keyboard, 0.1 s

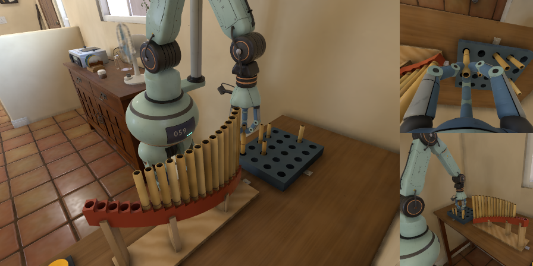R 120 382 631, 0 100 0, 94 0 33, 9, tips 0 -12 146, 10 7 145, -10 6 146. Base. Camera 520, -3 52 85, 100 7 0

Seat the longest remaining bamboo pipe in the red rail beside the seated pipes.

> a9 r12 w4 x9
